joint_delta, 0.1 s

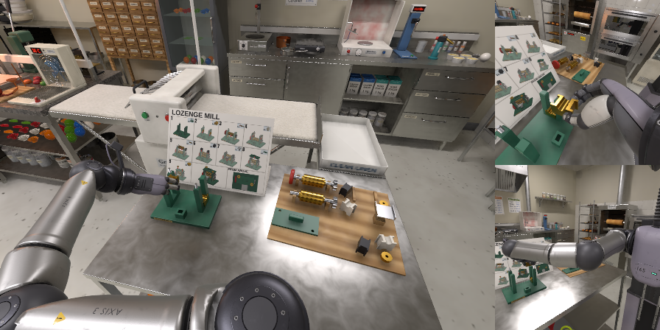R joints 88 -17 -88 84 40 -73 135, 387 -489 202, 1 -64 -77, -100 -1 0, 22, tips 13 21 105, 19 56 105, 5 56 105, -9 36 47. Torso joints 781. Base. Head -78 40. Camera 67 -85 663, 16 -75 -64, -98 -21 0

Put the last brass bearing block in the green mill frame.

R502496500511501505496485t501515496i499492498m500494498r500500500 B537500500
